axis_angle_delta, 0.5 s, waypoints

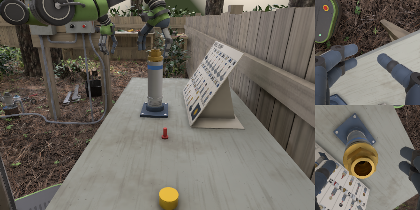R 510 -229 252, -9 15 -98, -34 93 17, 95, tips 0 -57 145, 12 55 147, -12 55 147. L 521 221 192, 0 0 -100, 94 34 0, 29, tips 0 24 145, 12 -23 147, -12 -23 146. Base. Camera 34 -935 365, 54 76 -37, 82 -57 1

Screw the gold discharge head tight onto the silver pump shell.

right position: -0.9 0.7 1.8; rotation: 0.39 0.14 0.91 24.6; gripper: 9.6; thumb: 0.0 0.0 0.0; index: 0.0 0.1 0.0; middle: 0.0 0.1 0.0
left position: 0.0 0.0 0.0; gripper: 2.9; thumb: 0.0 0.1 0.0; index: 0.0 -0.1 0.0; middle: 0.0 -0.1 0.0
base: 0.0 0.0 0.0
